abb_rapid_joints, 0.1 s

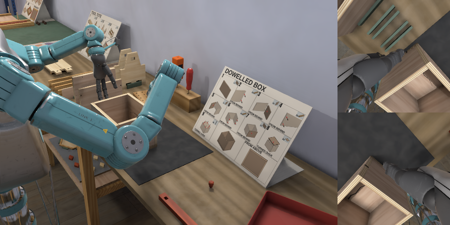R joints 50 32 -35 93 83 -102 137, 466 -116 199, -6 93 -37, -17 -37 -91, 32, tips 69 87 87, 32 130 110, 6 139 115. L joints 51 31 -35 91 83 -102 136, 468 117 199, -8 -93 -37, 16 -38 91, 32, tips 68 -88 87, 32 -130 109, 6 -139 115. Torso joints 398. Base. Camera -76 -989 739, 53 70 -48, 80 -60 1
T_ROB_R: MoveAbsJ [50.1,31.6,-34.7,92.6,82.7,-101.7,137.2], vmax, fine, tool0;
T_ROB_R: g_MoveTo 32.2;
T_ROB_R: Set_thumb [68.5,87.3,86.7];
T_ROB_R: Set_index [32.1,129.9,110.4];
T_ROB_R: Set_middle [5.7,139.3,115.0];
T_ROB_L: MoveAbsJ [50.9,31.3,-35.0,91.2,83.1,-102.1,135.8], vmax, fine, tool0;
T_ROB_L: g_MoveTo 31.5;
T_ROB_L: Set_thumb [68.5,-87.8,86.7];
T_ROB_L: Set_index [32.0,-129.6,109.2];
T_ROB_L: Set_middle [5.7,-139.0,115.2];
Set_torso [398.2];
Set_base [0.0,0.0,0.0];

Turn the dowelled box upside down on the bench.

T_ROB_R: MoveAbsJ [49.7,28.4,-38.0,83.4,81.6,-99.8,133.6], vmax, fine, tool0;
T_ROB_R: g_MoveTo 25.8;
T_ROB_R: Set_index [31.1,123.9,113.4];
T_ROB_R: Set_middle [5.7,130.3,121.0];
T_ROB_L: MoveAbsJ [51.0,27.9,-39.0,81.7,81.9,-100.2,131.8], vmax, fine, tool0;
T_ROB_L: g_MoveTo 21.5;
T_ROB_L: Set_thumb [66.5,-89.8,85.7];
T_ROB_L: Set_index [30.0,-115.5,118.2];
T_ROB_L: Set_middle [5.7,-123.0,125.2];
Set_base [-0.1,0.0,0.0];
